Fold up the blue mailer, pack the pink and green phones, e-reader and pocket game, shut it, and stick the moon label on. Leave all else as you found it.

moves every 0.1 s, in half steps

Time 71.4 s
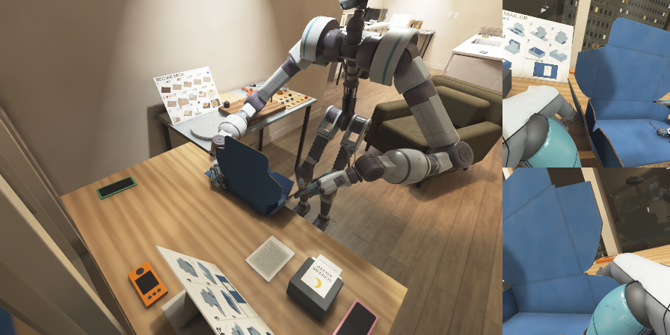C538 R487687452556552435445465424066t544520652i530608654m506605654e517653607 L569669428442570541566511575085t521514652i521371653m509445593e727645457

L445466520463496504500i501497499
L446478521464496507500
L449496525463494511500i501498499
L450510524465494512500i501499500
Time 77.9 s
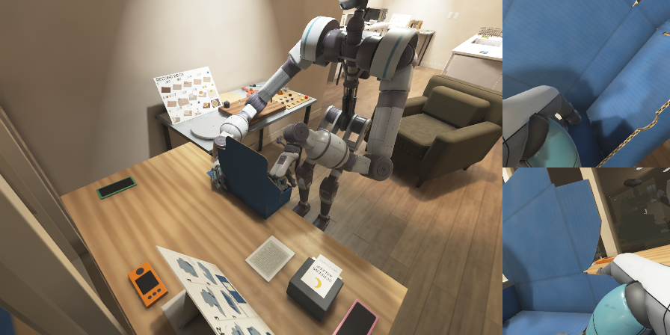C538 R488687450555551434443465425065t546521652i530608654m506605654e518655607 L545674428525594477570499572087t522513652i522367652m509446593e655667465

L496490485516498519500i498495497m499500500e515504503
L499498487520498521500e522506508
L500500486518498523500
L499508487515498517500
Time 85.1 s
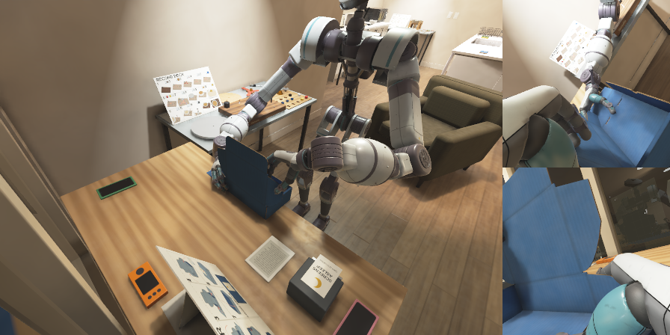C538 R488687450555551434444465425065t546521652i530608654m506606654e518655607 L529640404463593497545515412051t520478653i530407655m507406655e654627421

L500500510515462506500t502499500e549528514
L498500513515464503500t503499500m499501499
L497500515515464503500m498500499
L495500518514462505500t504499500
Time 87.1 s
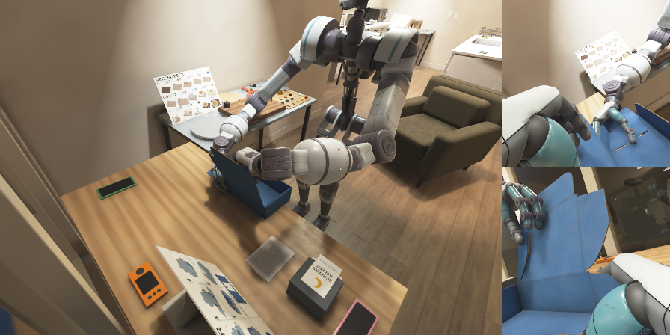C538 R488687450555551434444465425066t547521652i529609654m506606654e518654607 L505640412492595530561528426049t524476653i530407655m506407655e619616425

hold
Lt495499500
hold
Lt496500500
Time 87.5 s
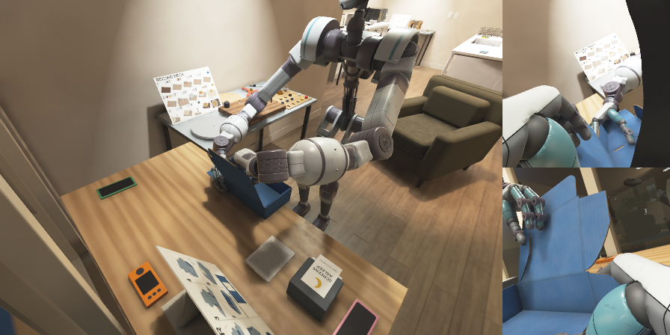C538 R488687450555551434443465425066t546521652i529609654m506606654e518654607 L505640412494595531561528426048t523475653i530407655m506407655e616614426

L497502501499500502500t497498500i500503500m500502500
L508494506493488507500t498500500i500502500m500501500
L524486512485474511500t499492499i500506499m500503499
L536478515483466515500t500482497i500511498m500506499
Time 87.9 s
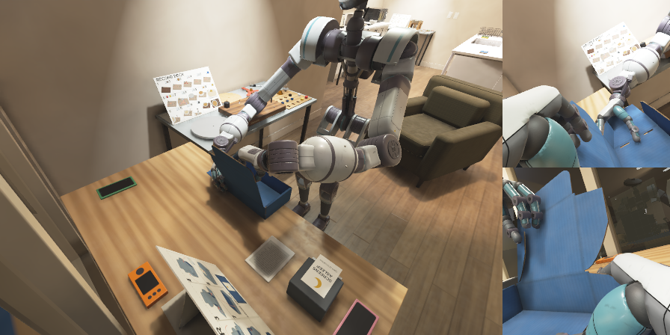C538 R488687450555551434443465425066t547521652i529609654m506606654e518655607 L508638413486596522569526432041t522472653i529411654m506409654e625620424

L545466516482460519500t501479495i500514497m500508498
L552458519482454519500t500486497i500509498
L566448521489450516500t498513503i500493502m500498501
L573442524496448512500t498520504
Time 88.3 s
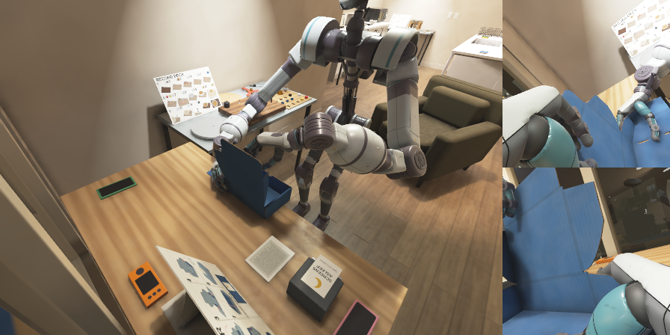C538 R488687450555551434443465425066t547521652i530608654m506606654e518655607 L520628417470595503586529457028t522464652i529417654m506413654e652630423

L550464515500466507500t499515502
Lt500504500
L495508497503500499500
Lt500499500
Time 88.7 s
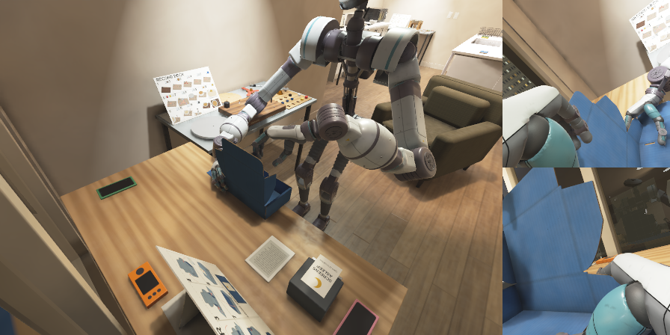C538 R488687450555551434444465425065t547521652i530608654m506606654e518655607 L524625418468595501589531466041t521473653i530412655m506412654e662632423

L497504498
hold
hold
L504510505506490495500
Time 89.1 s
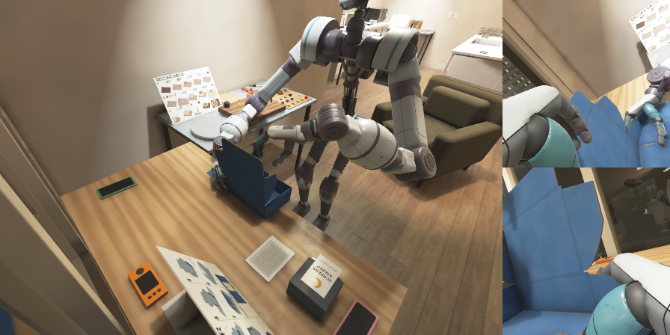C538 R488687451555551434444465425065t546521652i530608654m506606654e518655607 L525624419468595501589531467040t521472653i530412655m506412654e662632423

L513516514512480489500
L518520520515478489500
L518518520515478489500
L517518517515476489500
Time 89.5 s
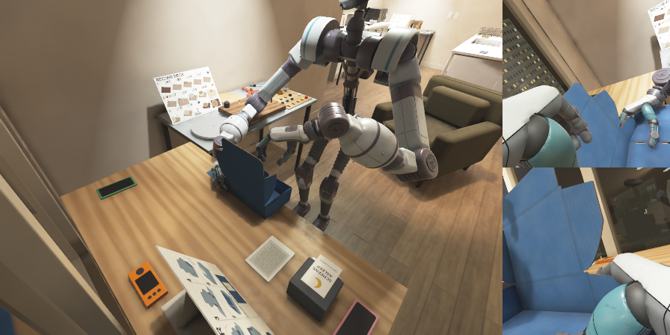C538 R488687451555551434444465425065t546521652i530608654m506606654e518655607 L529628423475597507596525485040t521472653i530412655m506412654e666634425

L517518517515476489500
L519520518515478489500
L518520520516476487500
L521532526524468483500
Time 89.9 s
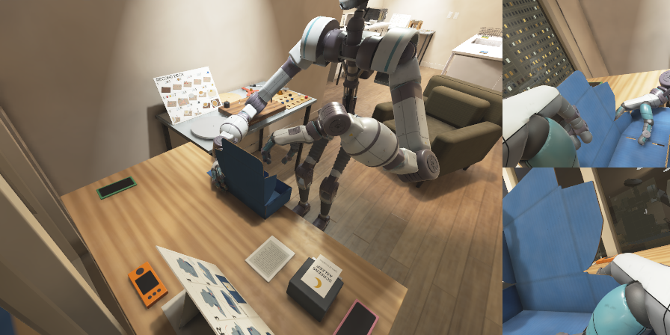C538 R488687451555551434444465425065t546521652i530608654m506606654e518655607 L534632428482597515598517506040t521472653i530412655m506411654e669636426

L524546531531460480500
L513562531533454484500
L495574525533450491500
L471590517530448502500
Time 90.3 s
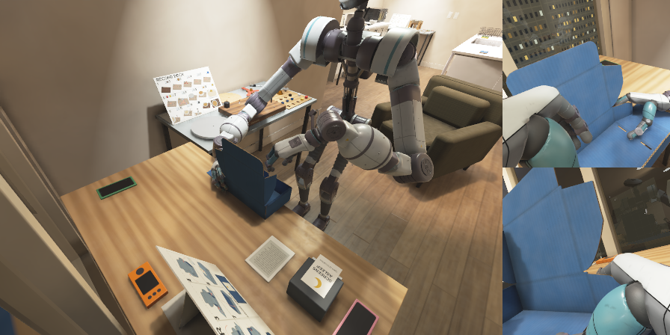C538 R488687451555551434444465425065t546521652i530608654m506606654e518655607 L536645435483593533591502542040t521472653i529412655m506411654e672644433

L454600510526448508500
L448608505523448513500
L448612501520452514500
L462618491510470510500
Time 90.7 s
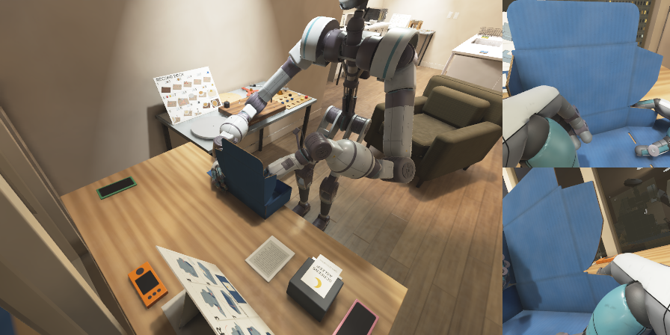C538 R488687451555551434444465425065t546521652i530608654m506606654e518655607 L526666436463584539571499570040t521472653i529412655m506411654e671660452

L476614481502486504500
L488586482
L494554491
L497526498
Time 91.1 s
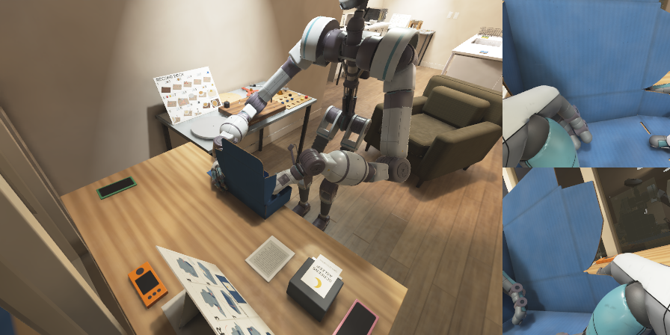C538 R488687451555551434444465425065t546521652i530608654m506606654e518655607 L524681434461584538569500573040t521472653i529412655m506411654e672665459

hold
hold
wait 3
L497504501m499500500
hold
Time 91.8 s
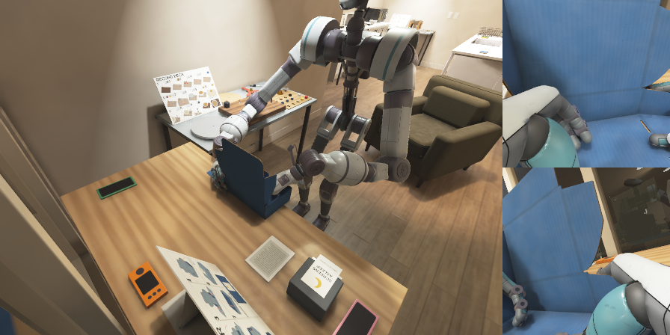C538 R488687451555551434444465425065t546521652i530608654m506606654e518655607 L524682434460584537569500573040t521472653i529412655m506411654e672665460

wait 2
L497508498m500501500
L497514498
L498518499
L498524499m500500501
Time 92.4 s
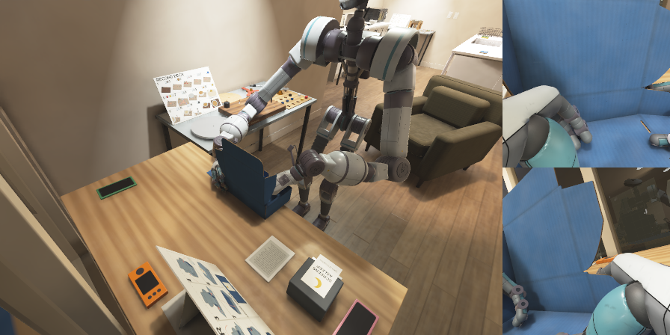C538 R488687451555551434444465425065t546521652i530608654m506606654e518655607 L524682434460584537569501573040t521472653i529412655m506412653e672665460

L497528501
L499532502m499499502
L499534502m499498503
L499534502m498497504
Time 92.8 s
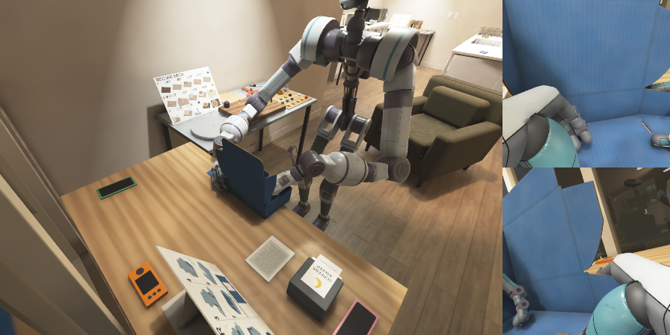C538 R488687451555551434444465425065t546521652i530608654m506606654e518655606 L523682434459584535569503573039t521472653i529412655m507414652e673665461

L501536503m498496504
Lm497495504
Lm497495505
Lm497494505
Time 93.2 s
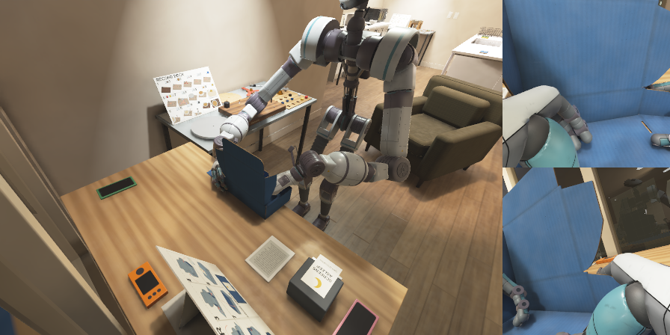C538 R488687451555551434443465425065t546522652i530609654m506606654e518655606 L523682434458584535569504573039t521472653i529412655m507414653e673666461

Lm497494505
R494518501507500507500 L499538502m496493505
R487496501519504504500
R480478501527508499500 Lm496492506
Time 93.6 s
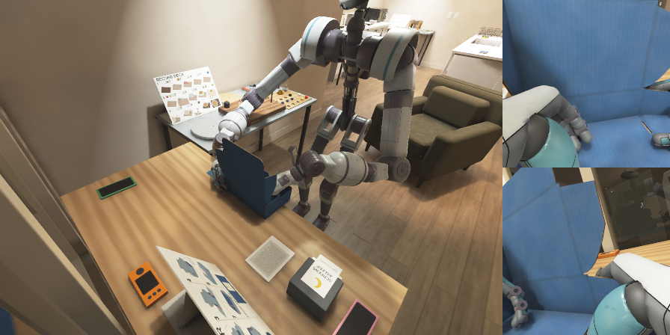C538 R487685451554556437441472424069t537517653i530607654m506606654e512649609 L523682434458584535569504573039t521472653i529412655m506415653e673666461

R472470505529508496500 Lm496491506
R470472508532508493500t489497500 Lm496490506
R462478513531510490500t496499500i500501500e424392501 Lm496488506
R453486519534510487500
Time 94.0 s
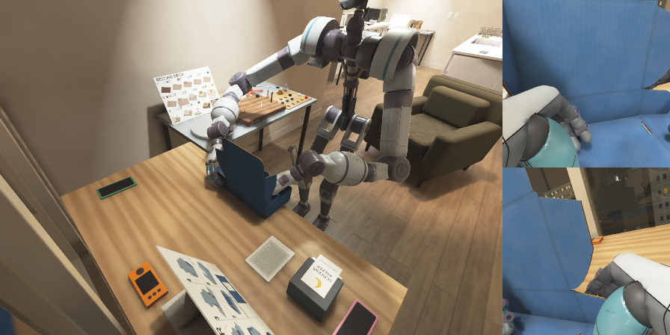C538 R482680453554564446435491424074t522510653i530605654m506606654e493626611 L523682434458584535569504573038t521472653i529412655m506415653e673666461

R450492524536510483500 Lm496487506
R450496524533508484500 Lm496486506
R466500513522504489500 Lm496485506
R485502504
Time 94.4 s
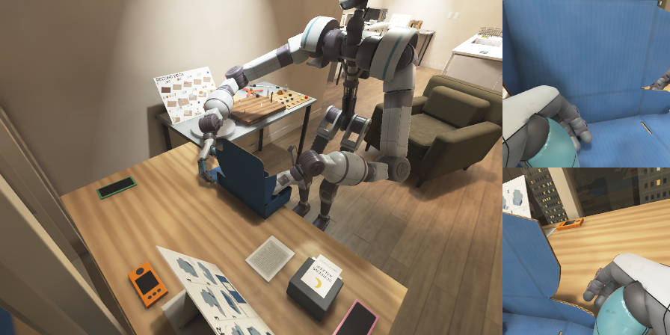C538 R474678459560568456431515429076t521510653i530606654m506606654e487617610 L523682434458584535569504573038t521472653i529412655m506415653e673665461

R495504497 Lm496484507
Lm496483507
hold
Lm497482506
hold
R495510494 Lm497481506
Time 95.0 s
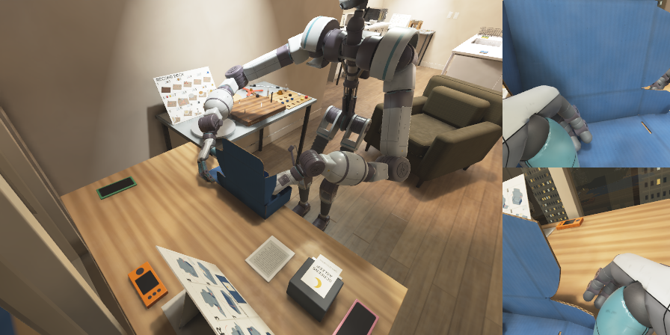C538 R474678459559568457431514429076t521510653i530606654m506606654e487617610 L523682434458584535569504573039t521472653i529412655m506414654e673665461

R495512494
Lm496480506
hold
R496506495 Lm496479506
hold
R506506502501502498500 Lm496478506
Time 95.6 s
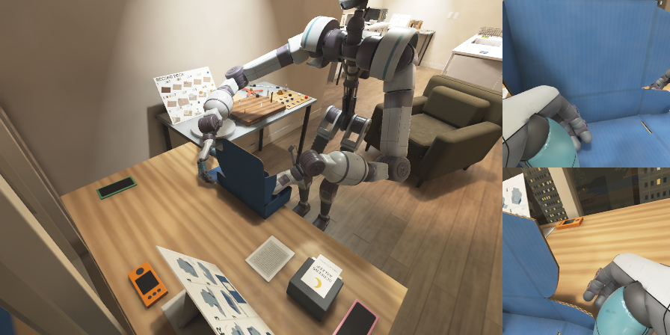C538 R474678459559568457431514429076t521510653i530606654m506606654e487617609 L523682434458584535569504573039t521472653i529412655m506414654e673665461

R524504514501504496500
R540504523498506496500
R546506525494508501500 Lm496477506
R551506518494510505500
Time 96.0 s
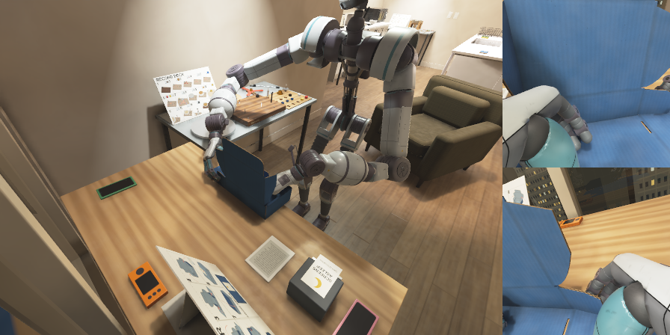C538 R481678463558567453428514431076t521510653i530607654m506606654e488616616 L524682434458584535569504573039t521472653i529412655m506413654e673665461

R553506508495512507500i500499500e515514535 L497540501m496477506
R559504495494516508500e531542526 Lm496476506
R556502485495520514500i500497500e549574517
R550500476499522516500e559590502
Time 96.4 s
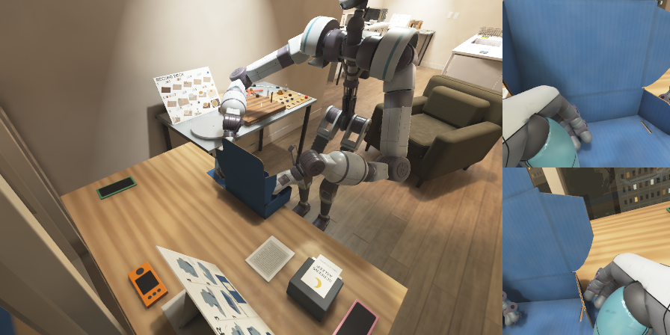C538 R491678464549568446422507438076t521510653i530608654m506606654e495625623 L524682434459584535568504573039t521472653i529412655m506413654e673666461

R544498467504522515500e561592479 Lm495476506
R541500458509520511500i501497501 Lm495476506
R537502450513518509500
R533504445516516509500 L498540499
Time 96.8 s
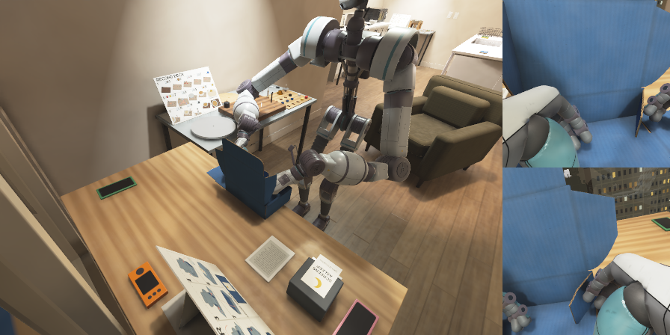C538 R501677457532575442412500453075t521510653i530604655m506605654e505641615 L524682434459584534568504573040t521472653i529412655m506413654e673666461

R528508442518512510500 Lm496475506
R522508447514506507500i500501500
R514500473509500504500
R507488505504494501500
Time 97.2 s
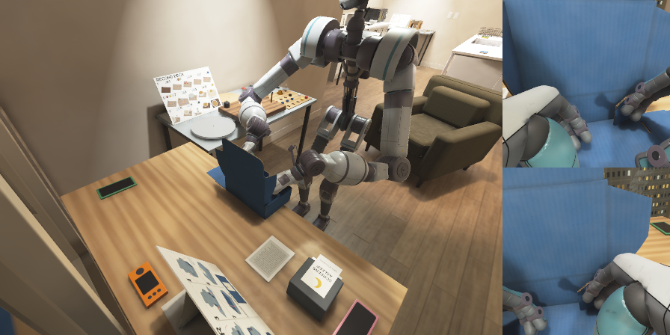C538 R507677448525582448410500457074t521510653i530604655m506605654e508646602 L524682434459584535569504573040t521472653i529412655m506412654e673666461

R497464532504488498500i500502499e467460533
R493440549505484493500e450440548
R490424554507480490500i500502499e445426552
R488428560509478487500i500501500e450422555
